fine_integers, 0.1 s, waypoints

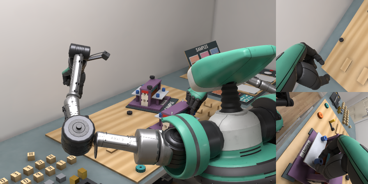R 474 -141 916, 23 12 -97, -38 93 2, 4, tips 15 33 124, 16 59 126, 7 45 63, -10 42 56, -22 42 51. L 571 360 1052, 0 0 -100, -100 9 0, 15, tips 15 -26 124, 15 -68 126, 7 -44 74, -10 -40 66, -22 -39 60. Base. Camera -663 769 1566, 82 -45 -37, -47 -88 2
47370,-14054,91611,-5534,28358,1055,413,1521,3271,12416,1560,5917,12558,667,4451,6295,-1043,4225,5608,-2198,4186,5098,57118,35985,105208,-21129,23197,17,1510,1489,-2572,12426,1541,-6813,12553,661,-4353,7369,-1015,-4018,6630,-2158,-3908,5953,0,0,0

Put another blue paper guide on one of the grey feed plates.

47388,-14062,90866,-5536,28347,1049,0,1618,4749,12004,1752,4585,12072,657,4448,6280,-970,4170,5629,-2085,4011,5244,57147,35961,105140,-21082,23189,20,1541,1479,-2559,12427,1537,-6784,12547,657,-4369,7334,-1023,-3988,6601,-2100,-3922,5877,2,-86,-6
